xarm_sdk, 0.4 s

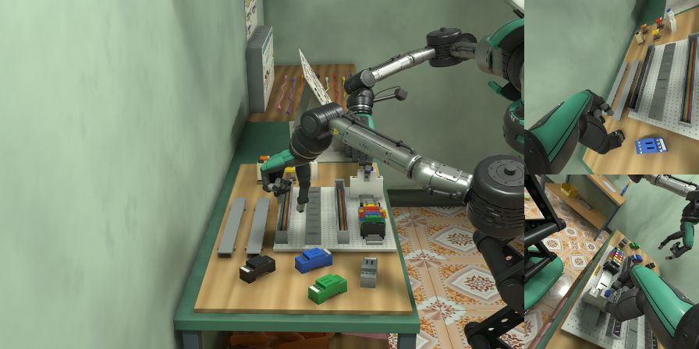R 414 -159 97, 0 3 -100, 2 100 3, 3, tips 15 35 124, 15 62 125, 7 45 63, -10 43 56, -22 41 51. L 588 139 151, 0 0 -100, -73 68 0, 24, tips 15 -19 124, 15 -74 125, 6 -44 74, -10 -40 66, -21 -39 60. Base. Camera 529 1253 664, 9 -92 -38, -100 -8 -5
right.set_servo_cartesian([413.6, -158.6, 96.7, 178.0, -0.2, 178.8])
right.set_gripper_position(30)
right.move_thumb(14.6, 35.2, 123.7)
right.move_index(15.3, 62.0, 124.7)
right.move_middle(6.9, 45.1, 62.7)
right.move_ring(-10.2, 42.6, 56.0)
right.move_little(-21.8, 41.3, 50.6)
left.set_servo_cartesian([588.2, 138.7, 150.7, 180.0, 0.1, -133.0])
left.set_gripper_position(217)
left.move_thumb(15.0, -19.4, 124.2)
left.move_index(15.1, -74.1, 125.2)
left.move_middle(6.4, -43.7, 74.2)
left.move_ring(-9.9, -40.1, 66.1)
left.move_little(-21.4, -38.9, 59.8)
base.move(0.0, 0.0, 0.0)

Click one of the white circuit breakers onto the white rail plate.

right.set_servo_cartesian([413.6, -158.5, 93.5, 178.0, -0.2, 178.8])
right.set_gripper_position(0)
right.move_thumb(17.1, 54.5, 116.0)
right.move_index(18.3, 42.3, 116.9)
right.move_middle(6.9, 45.2, 62.7)
right.move_ring(-10.4, 42.8, 56.0)
right.move_little(-21.4, 41.3, 50.5)
left.set_servo_cartesian([588.2, 138.5, 150.9, 180.0, 0.1, -133.0])
left.move_thumb(14.8, -19.9, 124.3)
left.move_index(15.0, -73.3, 125.3)
left.move_middle(6.3, -43.7, 74.5)
left.move_ring(-9.9, -40.1, 66.7)
left.move_little(-20.7, -39.0, 59.8)
